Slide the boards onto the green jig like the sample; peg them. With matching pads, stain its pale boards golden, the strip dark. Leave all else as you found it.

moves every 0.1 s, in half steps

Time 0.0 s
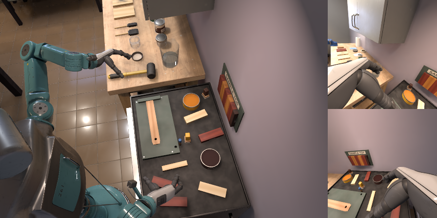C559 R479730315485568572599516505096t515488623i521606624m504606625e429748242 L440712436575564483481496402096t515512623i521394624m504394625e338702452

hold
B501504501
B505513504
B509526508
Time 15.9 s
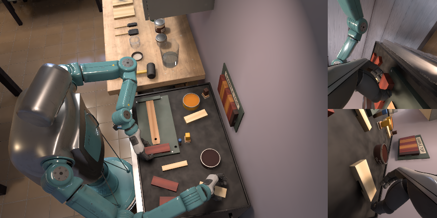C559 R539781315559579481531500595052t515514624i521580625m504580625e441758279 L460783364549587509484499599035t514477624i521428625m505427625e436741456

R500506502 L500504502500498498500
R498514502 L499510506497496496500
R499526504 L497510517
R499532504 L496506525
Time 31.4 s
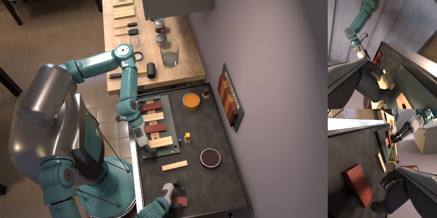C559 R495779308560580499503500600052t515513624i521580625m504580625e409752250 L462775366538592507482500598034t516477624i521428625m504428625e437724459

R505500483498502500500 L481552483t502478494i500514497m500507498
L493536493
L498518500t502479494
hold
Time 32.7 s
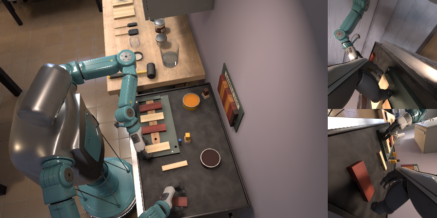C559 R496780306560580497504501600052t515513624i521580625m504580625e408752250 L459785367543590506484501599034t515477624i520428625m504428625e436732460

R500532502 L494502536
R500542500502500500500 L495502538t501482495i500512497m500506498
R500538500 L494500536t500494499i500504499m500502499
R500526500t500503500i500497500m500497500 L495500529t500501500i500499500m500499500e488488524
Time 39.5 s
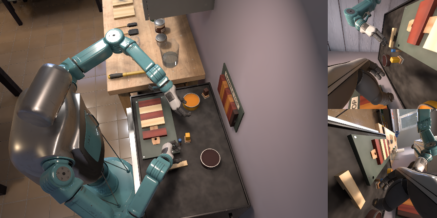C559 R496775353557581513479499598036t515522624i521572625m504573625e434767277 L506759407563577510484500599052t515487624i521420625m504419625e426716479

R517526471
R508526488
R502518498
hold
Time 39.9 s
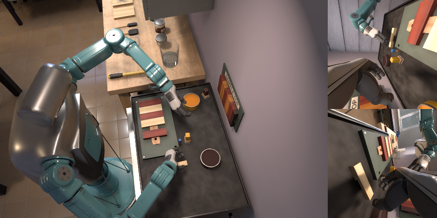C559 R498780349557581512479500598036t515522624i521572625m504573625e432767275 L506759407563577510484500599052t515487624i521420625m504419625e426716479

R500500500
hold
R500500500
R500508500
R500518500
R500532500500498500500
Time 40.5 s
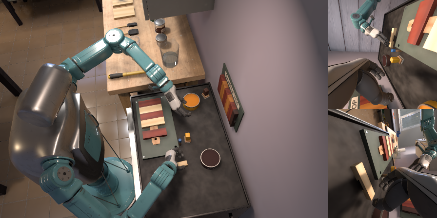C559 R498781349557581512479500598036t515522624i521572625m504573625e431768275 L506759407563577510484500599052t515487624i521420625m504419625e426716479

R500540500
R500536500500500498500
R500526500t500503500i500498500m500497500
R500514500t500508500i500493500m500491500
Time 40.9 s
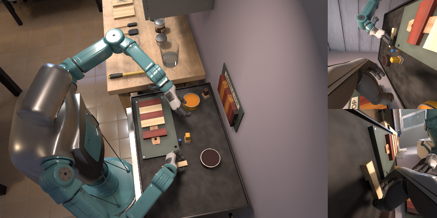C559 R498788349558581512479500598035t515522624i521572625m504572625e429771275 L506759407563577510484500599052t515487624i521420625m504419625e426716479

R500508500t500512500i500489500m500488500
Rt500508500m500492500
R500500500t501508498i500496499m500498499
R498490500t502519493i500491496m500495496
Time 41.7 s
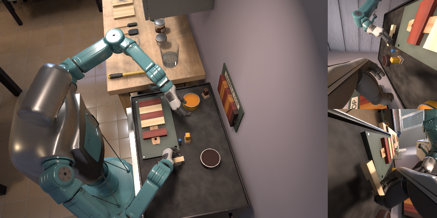C559 R493782353558581512479500598018t516531624i521564625m504565625e430770276 L506759407563577510484500599052t515487624i521420625m504419625e426716479

R432476571500506500500m500491497
R433492569
R444506559500504500500
R464518539
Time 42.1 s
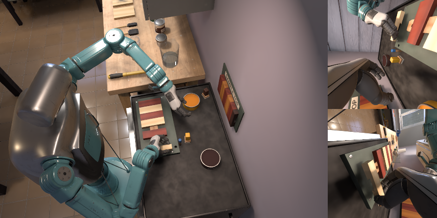C559 R481779366558581510482500598018t516531624i521564625m504564625e432773283 L506759407563577510484500599052t515487624i521420625m504419625e426716479

R481520520
R493514507
hold
hold
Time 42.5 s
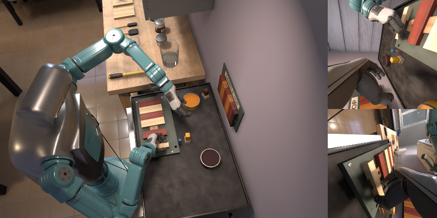C559 R478783370558581510483500599018t516531624i521564625m504564625e431775285 L506759407563577510484500599052t515487624i521420625m504419625e426716479

hold
Lt500501500i500499500m500501500
Lt500506501i498492501m500510497
Lt500515501i496483501m501529479
Lt500520500i495482500m502534460
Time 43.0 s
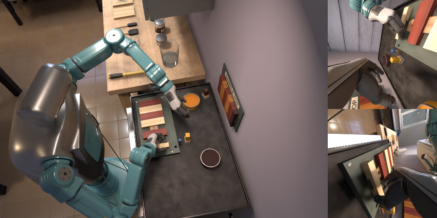C559 R478783370558581510483500599018t516531624i521564625m504564625e431775285 L506759407563577510484500599058t515497625i518406627m505442611e426716479

Lt500518498i496484497m502523457
Lm501508476
Rt501521493 Lm500503491
Lm500500495
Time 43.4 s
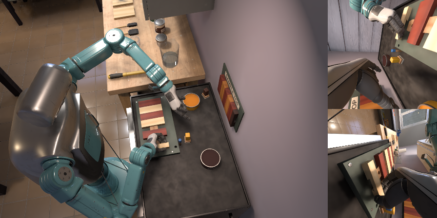C559 R478783370558581510483500599018t515531624i521564625m504564625e431775285 L506759407563577510484500599070t515511623i515395624m506457578e426716479

hold
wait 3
Li500502501
R500504500500500502500 L499502494500500502500t501495501i500512502
R502508500499498506500e499504504 L498504486499500506500t501489501i500517502
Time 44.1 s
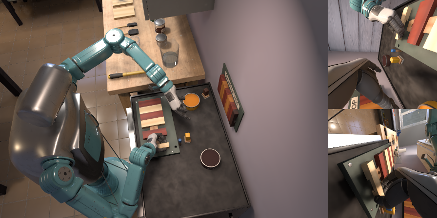C559 R478783370558581510483500599018t515531624i521564625m504564625e431775285 L506759407563577511484500599070t515511623i515396624m506456574e426716479

R502510500499496508500 L495508472498500511500t500488501i500514501
R503510504499496506500 L491512461497500515500t500488500i500510500
R500506512 L489518449497500519500t500488500i500510500
R498502523t501517495i500489497m500494498 L487520441496500523500t500488500i500510500e524496455
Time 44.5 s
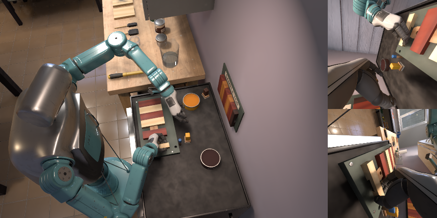C559 R478785371554583511481500598018t515530624i521564625m504564625e432776286 L504762399554583509484500599043t515495624i515416626m506456574e430716473

R496502525t500506498i500497499m500498499 L485520440496500525500t500488500i500510500e526500451
R496502521t501500500i500501500m500501500 L485520440496500525500t500489500i500512500e525508449
R498502513t500499500i500502500m500502500 L487522439496500525500t500491500i500506500
R499500504t500501500i500501500m500501500 L487520439496500523500t500491500i500506500
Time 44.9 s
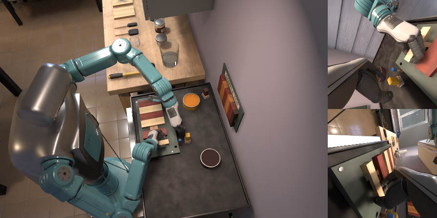C559 R477785375554583511481500598021t515528624i521564625m504565625e433777290 L501767387540591507484499599025t515482625i515428626m506457574e435717462

R498494500502500502500t500500499i500501500m500501500 L488518445496500521500t500499500i500507499
R496488499504500501500t500497499i500505500m500504500 L490514455497500517500t501489497i502517495m500500498
R491486497511502502500t501492500i500509500m500506500 L492512469498500511500t500497500i500501500m500500501
R483490495519502505500i500507500 L494508481497500507500t500493499i500503499m500500499
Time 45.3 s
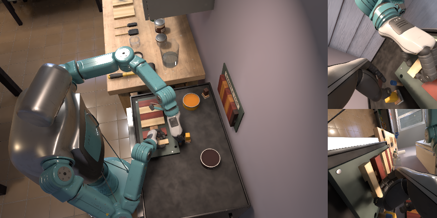C559 R476783375553584513482496598030t515525624i521570625m504569625e432777289 L497771376526597505484499599009t516472623i517440624m506457573e438720453

R476494492527502505500t500496500i500502500 L499502492499500504500t501488497i501509497m500500497
R472496491531502505500t500499500 L500500498t499501501i499495501m500500501
R474496490529502505500 Lm500500502
R479496494525502506500
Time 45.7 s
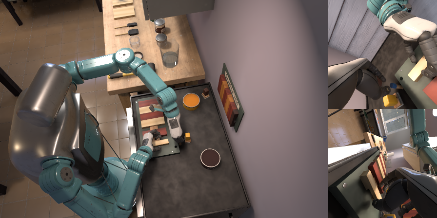C559 R471782374551582528483477596036t515521624i521572625m504572625e422781282 L497771375524597504484500599006t516468623i516439624m506457573e439721451

R484498501517502505500
R488500510511502502500
R491500528
R492500544
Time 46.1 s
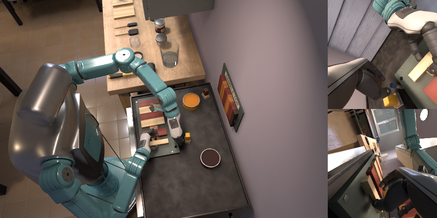C559 R467781377549579537485466593036t515521624i521572625m504572625e418783282 L497771375524597504484500599013t515473625i515433625m506456574e439721452

R492500548
R494500544e510518545
R494500534
R496500523
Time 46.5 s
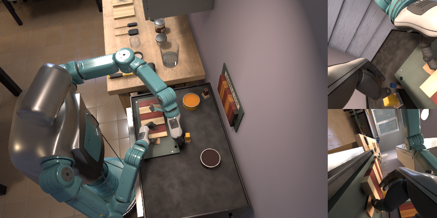C559 R466781385549579537485466593036t515521624i521572625m504572625e421787291 L497771375524597504484500599014t515473625i515433625m506456574e439721452

R499494506
R501486492t500497500i500504500m500504500
R502476489t500492500i500508500m500509500
R503472491t500493500
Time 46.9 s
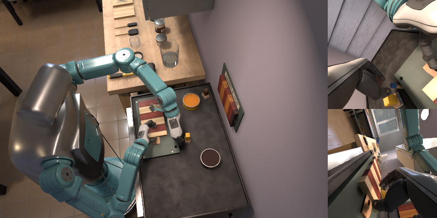C559 R466778386549579537485466593044t515517624i521576625m504576625e423786292 L497771375524597504484500599014t515473625i515433625m506456574e439721452

R505470481495500497500
R509470462491500496500
R514468443486500492500
R516466430482500491500
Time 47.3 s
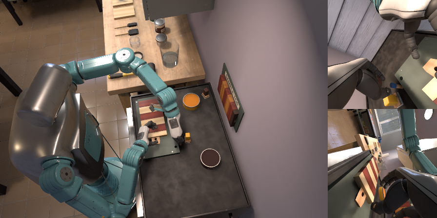C559 R468772378552579532484472595052t515513624i521580625m504581625e427781287 L497771375524597504484500599014t515473625i515433625m506456574e439721452

R517466424482502491500
R517468424482502491500e508460452
R518470421480502489500e504460453
R519470423480500489500
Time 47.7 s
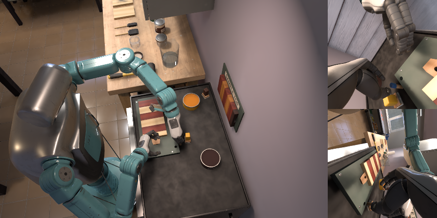C559 R472765361558579520484487598052t515513624i521580625m504581625e429771276 L497771375524597504484500599014t515473625i515433625m506456574e439721452

R516472430482500491500
R513478439486502492500
R510484455489502496500
R508492474493500497500
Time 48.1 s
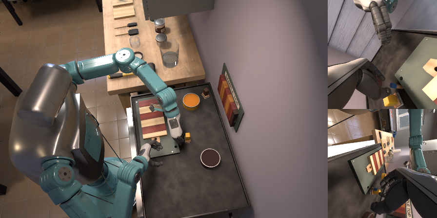C559 R475760348563577512484498599052t515513624i521580625m504581625e427764267 L497771375524597504484500599014t515473625i515433625m506456574e439721452

R504496489
hold
hold
hold
L500506500
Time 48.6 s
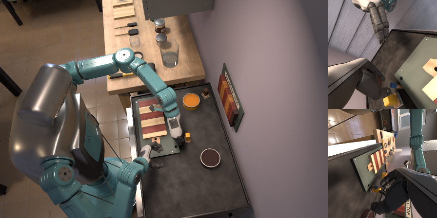C559 R475759346563577511484499599052t515513624i521580625m504581625e427763266 L497771375524597504484500599014t515473625i515433625m506456574e439721452

L502514500
L502526500
L500534498e500514500
L500530498e498506500
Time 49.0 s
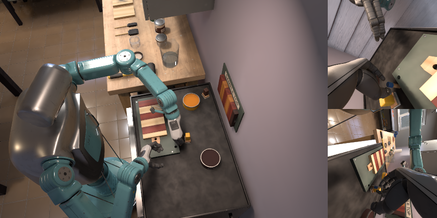C559 R475760346563577511484499599052t515513624i521580625m504581625e427763266 L497776375524597504484500599014t515473625i515433625m506456574e439723451

L500520500t500495500i500503500e500506498
L500510500t500493500i500505500
L500508500t500493500i500505500
Lt500494500i500506500
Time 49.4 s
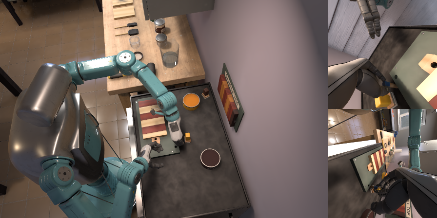C559 R475759346563577511484499599052t515513624i521580625m504581625e427763266 L497779374524597504484500599007t515468625i515436626m506456574e439725451

Li500506500
Lt501489496i501511496m500500499
Lt503477491i504521491m500500497
Lt504467483i506530484
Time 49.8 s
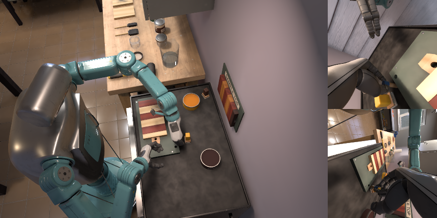C559 R475760346563577511484499599052t515513624i521580625m504581625e427763266 L497779374524597504484500599001t515465624i516441625m506456573e439725451

Lt504468484m500500497
Lt504468484i506531484m500500497
Lt504469485m500500497
L500498500m500500497
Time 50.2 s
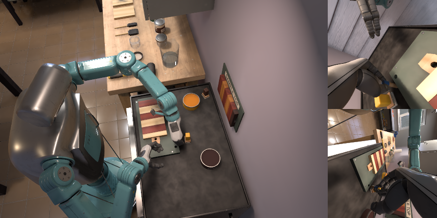C559 R475759346563577511484499599052t515513624i521580625m504581625e427763266 L497779374524597504484500599000t515463624i516441625m506456570e439725451

L498488500
L496476501m500500497
L488456500
L476442500m500500497
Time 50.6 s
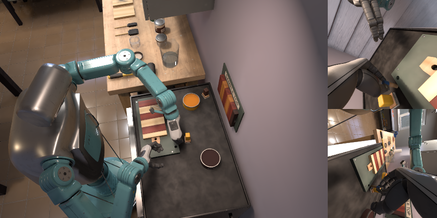C559 R475760346563577511484499599052t515513624i521580625m504581625e427763266 L496774375524597504484500599000t515463624i516441625m506456566e439722452

L454448502
L434466504m500499498e485460539
L427488503498500500500e483464540
L434508504e486480533
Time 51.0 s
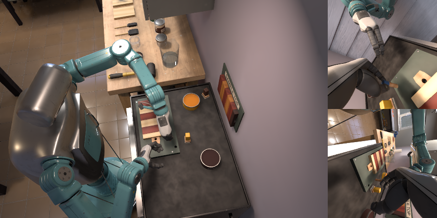C559 R475760346563577511484499599052t515513624i521580625m504581625e427763266 L484766375525597504484500599000t515463624i516441625m506455564e436714460

L456518502
L480522500
L494514499
hold
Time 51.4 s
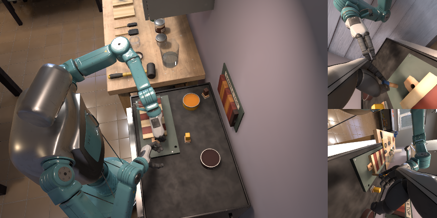C559 R475759346563577511484499599052t515513624i521580625m504581625e427763266 L478770375524597503484501599001t515463624i516441625m506455564e435714462

L500500500
hold
hold
L496502503498500500500
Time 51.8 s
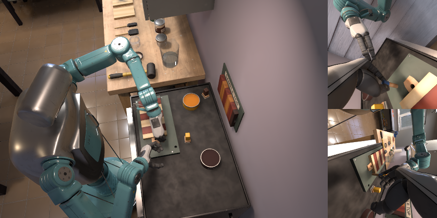C559 R475759346563577511484499599052t515513624i521580625m504581625e427763266 L478770375524597503484501599001t515463624i516441625m506455564e435714462

L490504510492500499500
L481506520483500497500
L472506527477500496500
L467510530473500497500
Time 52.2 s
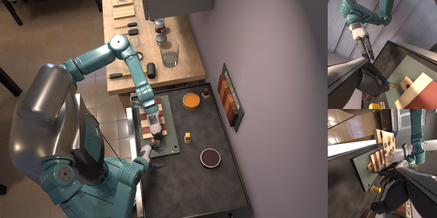C559 R475760346563577511484499599052t515513624i521580625m504581625e427763266 L475771378525597495484509598001t515463624i516441625m506455564e431717471

L465510531473500495500
L470510526477500496500
L479508518484500499500
L490508510
